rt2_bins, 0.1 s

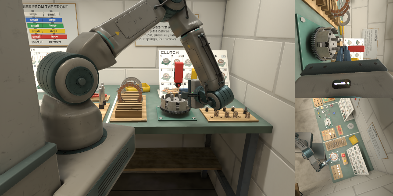R 520 -219 907, 74 65 -17, 13 11 99, 2. Base. Camera -351 -319 1155, 91 27 -31, 29 -96 1

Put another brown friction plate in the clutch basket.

0 128 127 122 128 128 128 254 128 128 128
